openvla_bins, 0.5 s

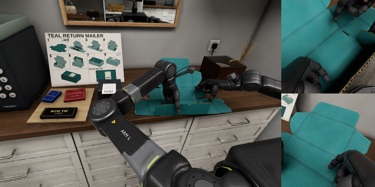R 318 13 761, -51 71 48, -31 -67 67, 53, tips 8 0 124, 15 92 126, 6 43 74, -10 40 66, -21 39 60. L 184 74 706, 23 97 7, -23 12 -97, 42, tips 17 -1 124, 16 -74 125, 6 -44 73, -10 -41 65, -21 -39 58. Base. Camera 485, 6 -81 -58

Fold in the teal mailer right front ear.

107 135 104 108 125 130 128 129 129 128 128 128 128 128 128 128 128 128 128 128 128 128 128 128 128 128 128 128 127 128 128 128 128 128 128 128 128 128 128 128 128 128 128 128 128 128 128
